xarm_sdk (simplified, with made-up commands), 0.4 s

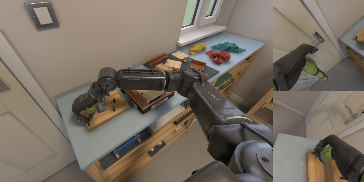R 461 16 66, 3 6 -100, 32 94 6, 3, tips 15 38 124, 24 54 125, 6 57 125, -10 41 61, -21 40 55. L 480 329 317, 0 0 -100, -100 0 0, 96, tips 15 12 123, 21 -106 124, 4 -106 125, -13 -107 122, -28 -104 102. Base. Camera 96 -35 513, 65 -33 -69, -45 -89 0
right.set_servo_cartesian([460.7, 16.1, 65.6, 176.5, 0.4, 161.1])
right.set_gripper_position(25)
right.move_thumb(15.5, 37.7, 123.6)
right.move_index(23.7, 54.3, 124.8)
right.move_middle(6.5, 56.6, 124.8)
right.move_ring(-9.7, 41.1, 61.0)
right.move_little(-21.5, 40.3, 54.9)
left.set_servo_cartesian([480.0, 329.1, 317.2, 179.9, 0.0, -90.0])
left.set_gripper_position(850)
left.move_thumb(15.1, 12.0, 123.1)
left.move_index(21.1, -105.7, 124.2)
left.move_middle(4.0, -106.2, 125.3)
left.move_ring(-12.5, -106.9, 121.5)
left.move_little(-28.1, -104.4, 102.2)
base.move(0.0, 0.0, 0.0)

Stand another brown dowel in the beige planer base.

right.set_servo_cartesian([461.0, 17.6, 57.0, 176.2, 0.5, 161.0])
right.set_gripper_position(5)
right.move_thumb(16.0, 40.4, 122.8)
right.move_index(23.4, 53.8, 124.5)
right.move_middle(6.4, 55.1, 124.3)
right.move_ring(-9.8, 41.1, 60.9)
right.move_little(-21.2, 40.4, 54.8)
left.set_servo_cartesian([480.1, 328.5, 317.4, 180.0, 0.1, -90.0])
base.move(-0.1, 0.2, 0.0)
